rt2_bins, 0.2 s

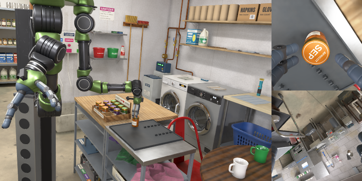R 287 -676 1304, 43 -70 -57, 88 19 43, 126, tips 0 -75 146, 12 74 147, -12 74 147. L 428 384 948, 0 0 -100, 8 100 0, 58, tips 0 38 145, 12 -37 146, -12 -37 146. Base. Camera 651 -1230 1549, -14 96 -25, 98 17 8

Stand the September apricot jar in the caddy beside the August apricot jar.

0 128 128 128 128 128 128 0 128 128 128 128 128 128 128 128 128 128 127 120 128 128 128 151 128 125 128 128 130 128 128 131 128 128 128 128
